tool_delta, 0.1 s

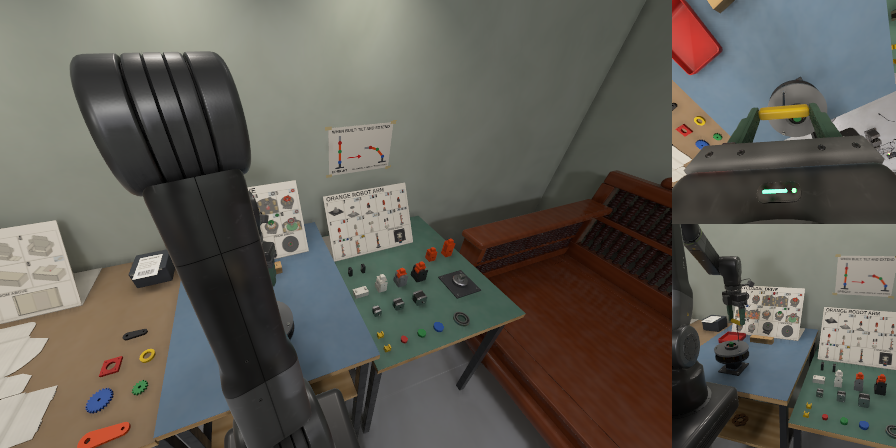R -210 533 482, 0 100 0, 100 0 -10, 71. Base. Camera 740, 0 58 81, 100 0 0

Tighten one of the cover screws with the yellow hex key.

R499500505500500504490 B500500500
